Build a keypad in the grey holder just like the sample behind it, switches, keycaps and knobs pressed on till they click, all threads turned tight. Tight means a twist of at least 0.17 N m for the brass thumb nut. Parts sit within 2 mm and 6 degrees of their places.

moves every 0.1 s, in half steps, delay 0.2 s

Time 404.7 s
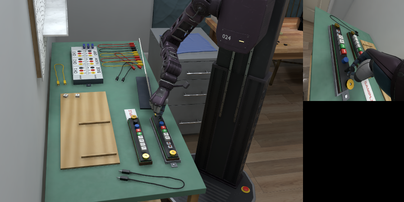C534 R524713542500600501447501415007t512526604i513552605m505538553r491536547l482535543e534666629

R503508499
R501510498
R501510498
R501510498t503514496
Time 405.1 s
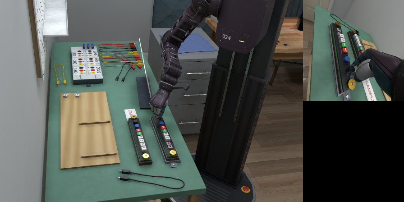C534 R524715542499600502447501415006t512526604i513552605m505538553r491536547l482535543e535666629

hold
hold
hold
hold
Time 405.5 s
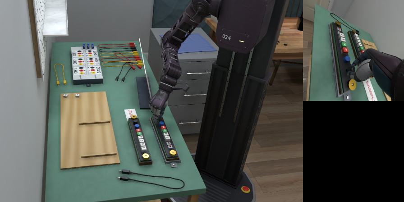C534 R524716542500600501447501415006t513527604i513552605m505538553r491536547l482535543e536667629

R502502501t501510497i502489496
Rt500503499i500496499
Rt500499500i500501500
Rt500496500i500503500
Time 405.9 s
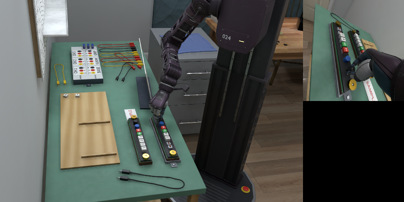C534 R524716542499600502447501415006t513527604i513552605m505538553r491536547l482535543e536667629

Rt500495500i500504500
Rt500492500i500507499m500498503r500500501l500499503
Rt500495501i500506500m500500505r500498505
Ri500503500m500500505r500499504l500498505
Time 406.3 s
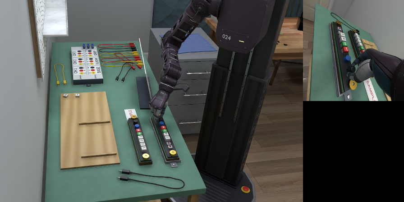C534 R524717542500600502447501415012t513523604i513556605m505538553r491536547l482535543e536667629

R501498498m500500505l500500503
R501490498m500500504r500499503l500500503
R501482496m500499504
R496478488r500499503
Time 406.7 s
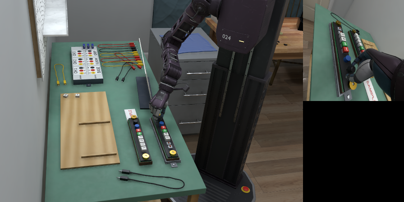C534 R524716542500600502447501415018t513519605i513560605m505537559r492535551l482533547e536667629

R490480480
R489488477l501500501
R492494480r500500501
R496498488
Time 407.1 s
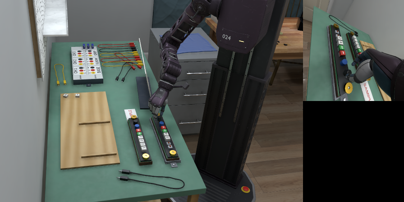C534 R523712540500600502447501415017t513519605i513560605m505536562r492533555l481534549e534667627

R499502496l500499501
R503512499
R503522499
R501526498
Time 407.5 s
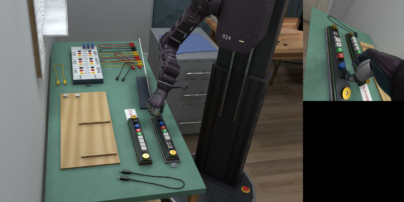C534 R522712538500600502447501415017t513518605i513560605m505536562r492533555l482533550e533668624

R500524500
R502514501
R502510501
Rt500499500
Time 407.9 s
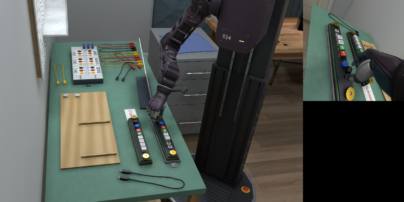C534 R522716538499600502447501415017t513519605i513560605m505536562r492533555l482533550e534668624

hold
hold
Rt502503500
hold
